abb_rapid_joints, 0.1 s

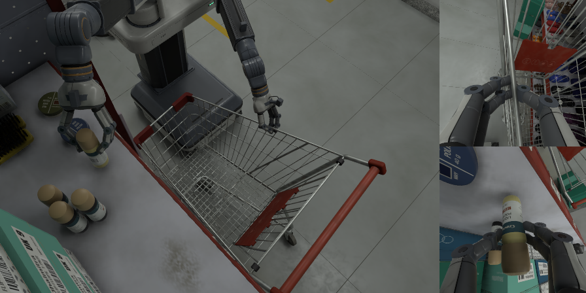R joints 42 122 271 0 -82 -90, 601 -669 1288, 48 -43 -77, 67 74 1, 29, tips 0 -23 144, 12 23 146, -12 23 146. L joints -27 84 166 -11 -46 128, 721 -130 855, 61 -15 -77, 4 -97 22, 0, tips 0 3 144, 12 -7 145, -12 -1 144. Torso joints 597. Camera 1051 -699 1974, -33 31 -89, 69 73 0
T_ROB_R: MoveAbsJ [42.4,122.3,271.3,0.5,-82.3,-90.1], vmax, fine, tool0;
T_ROB_R: g_MoveTo 28.6;
T_ROB_R: Set_thumb [0.0,-22.6,144.3];
T_ROB_R: Set_index [11.5,23.3,146.0];
T_ROB_R: Set_middle [-11.5,22.9,145.9];
T_ROB_L: MoveAbsJ [-26.7,83.9,165.6,-11.2,-45.9,128.3], vmax, fine, tool0;
T_ROB_L: g_MoveTo 0.0;
T_ROB_L: Set_thumb [0.0,3.1,143.5];
T_ROB_L: Set_index [11.5,-7.5,144.5];
T_ROB_L: Set_middle [-11.5,-0.7,144.1];
Set_torso [597.3];

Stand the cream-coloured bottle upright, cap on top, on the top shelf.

T_ROB_R: MoveAbsJ [42.4,122.2,269.2,0.5,-82.2,-90.1], vmax, fine, tool0;
T_ROB_R: g_MoveTo 14.2;
T_ROB_R: Set_thumb [0.0,3.3,132.4];
T_ROB_R: Set_index [11.5,0.7,138.1];
T_ROB_R: Set_middle [-11.5,2.2,138.4];
T_ROB_L: MoveAbsJ [-26.5,83.9,164.4,-10.2,-45.5,127.2], vmax, fine, tool0;
T_ROB_L: Set_thumb [0.0,-15.9,132.5];
T_ROB_L: Set_index [11.5,14.5,131.6];
T_ROB_L: Set_middle [-11.5,14.1,134.8];
